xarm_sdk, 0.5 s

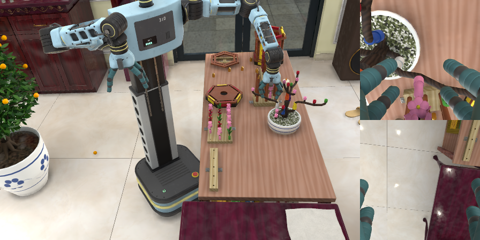R 455 -286 569, 0 0 -100, 47 88 0, 112, tips 19 -66 131, 19 66 131, -19 66 131, -19 -66 131. L 448 428 203, 0 0 -100, -72 -69 0, 51, tips 19 34 131, 19 -33 131, -19 -33 131, -19 33 131. Base. Camera 1416 -566 1197, -69 34 -64, 51 86 -9
right.set_servo_cartesian([455.1, -286.4, 569.4, -179.9, -0.2, 151.7])
right.set_gripper_position(850)
right.move_thumb(18.6, -65.9, 131.1)
right.move_index(18.6, 65.7, 131.2)
right.move_middle(-18.6, 65.7, 131.2)
right.move_ring(-18.6, -65.7, 131.2)
left.set_servo_cartesian([448.2, 427.9, 203.4, -180.0, 0.0, -46.0])
left.set_gripper_position(386)
left.move_thumb(18.6, 33.6, 131.5)
left.move_index(18.6, -33.3, 131.5)
left.move_middle(-18.6, -33.0, 131.4)
left.move_ring(-18.6, 33.1, 131.2)
base.move(0.0, 0.0, 0.0)

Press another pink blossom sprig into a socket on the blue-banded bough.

right.set_servo_cartesian([454.6, -286.2, 569.7, -180.0, -0.2, 151.7])
left.set_servo_cartesian([436.7, 346.1, 221.3, -180.0, -0.1, -56.6])
left.set_gripper_position(381)
left.move_thumb(18.6, 32.6, 131.5)
left.move_index(18.6, -33.6, 131.5)
left.move_middle(-18.6, -33.5, 131.2)
left.move_ring(-18.6, 33.5, 131.1)
